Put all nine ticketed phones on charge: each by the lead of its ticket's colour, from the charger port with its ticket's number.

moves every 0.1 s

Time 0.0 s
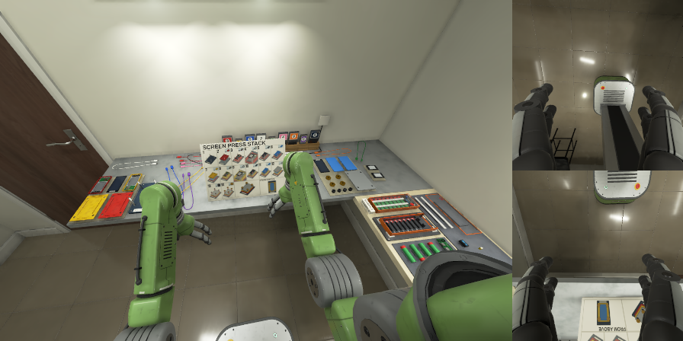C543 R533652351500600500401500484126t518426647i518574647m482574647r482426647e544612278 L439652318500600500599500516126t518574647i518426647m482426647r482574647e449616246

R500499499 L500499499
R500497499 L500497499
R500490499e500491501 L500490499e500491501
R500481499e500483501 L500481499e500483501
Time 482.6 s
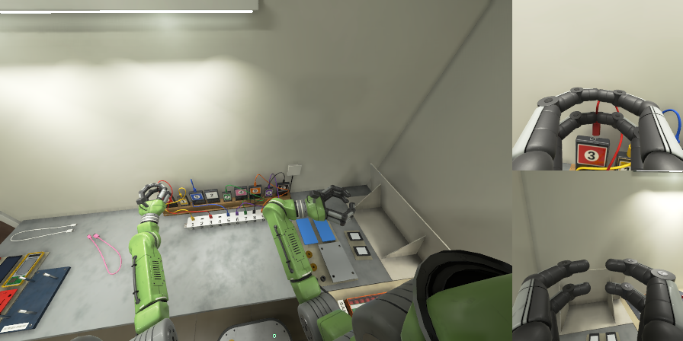C543 R581616334599484500501503400020t518482631i518518631m482518631r482482631e544646263 L390644376481490598598497518000t518504631i518496631m482492630r482506630e443640247

R539498499492500531500e502497512 L495513516497509506500e487495517
R542498499492499531500e501499509 L499512508e492502512
R545498498493497531500 L501508502
R547498498494495531500
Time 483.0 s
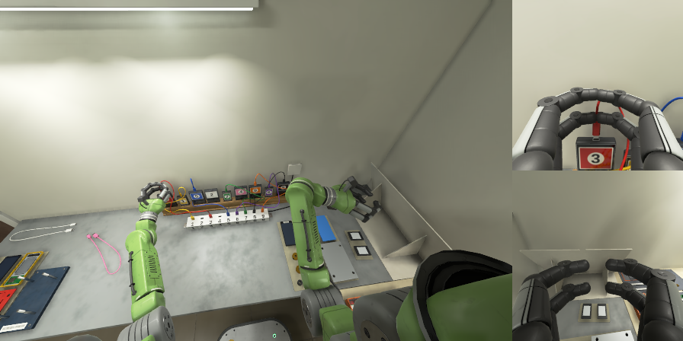C543 R598616334596527503505493400020t518482631i518518631m482518631r482482631e545643268 L389647379487491599599500513000t518504631i518496631m482492630r482506630e438639253

R550499498495492530500
R552500497496489529500 L500499500
R554500496497486528500
R553499495499484526500
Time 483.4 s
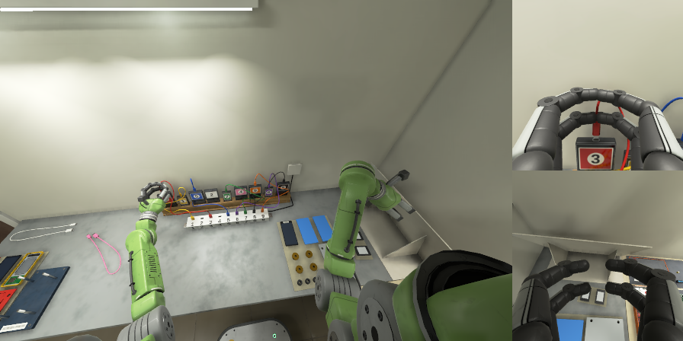C543 R618617335576563515525492403020t518482631i518518631m482518631r482482631e554637276 L389647379487491599599500513000t518504631i518496631m482492630r482506630e438639253

R548499494500484522500
R540499494501486517500
R531499495501492509500 L500499498
R523499496501497503500
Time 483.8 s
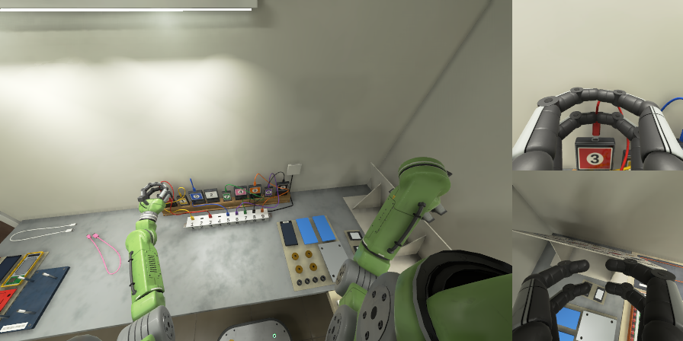C543 R632618334559577526541499409020t518482631i518518631m482518631r482482631e567631279 L389647379487491599599501513000t518504631i518496631m482492630r482506630e438639253

R512499498
R504499498
hold
hold
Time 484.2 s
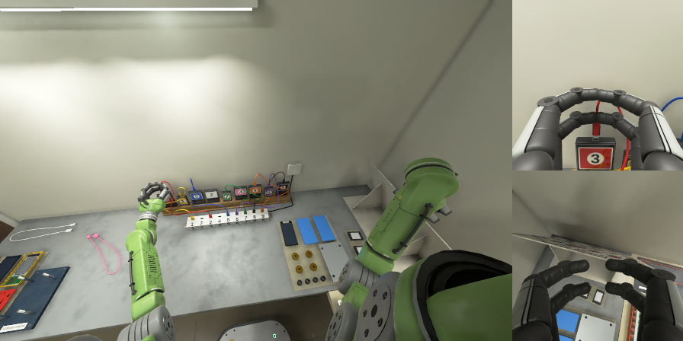C543 R634618334559577526541500409020t518482631i518518631m482518631r482482631e570630279 L389647379487491599599500513000t518504631i518496631m482492630r482506630e438639253

hold
hold
hold
hold
hold
hold
hold
hold
L500499499
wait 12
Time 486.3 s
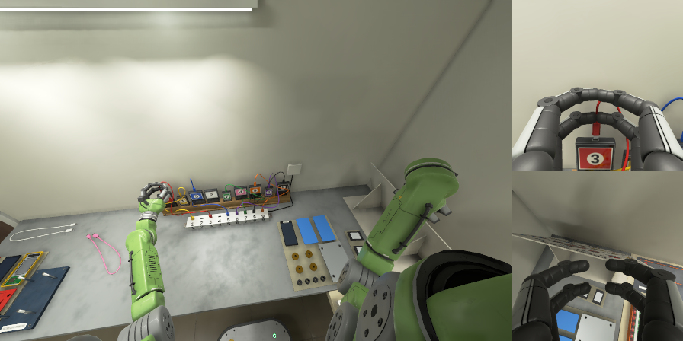C543 R634618334559577526541500409020t518482631i518518631m482518631r482482631e570631279 L389647379487491599599500513000t518504631i518496631m482492630r482506630e438639253

L500502500503502500500
L500504500507503501500
L499506500509504502500
L498505500508503502500
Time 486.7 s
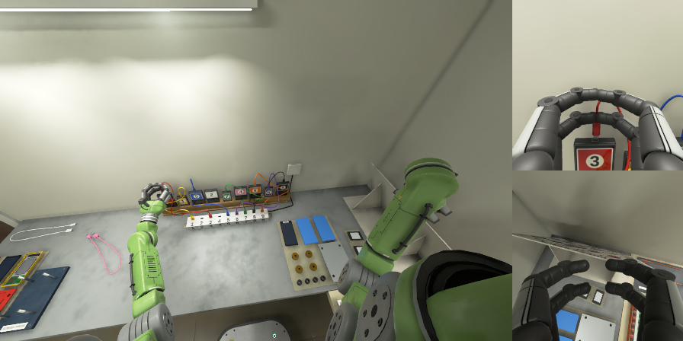C543 R634618334559577526541500409020t518482631i518518631m482518631r482482631e570631279 L389648380491484598600501510000t518504631i518496631m482492630r482506630e436641255

L498503500505502501500
L499503499
L500504498
L500505498
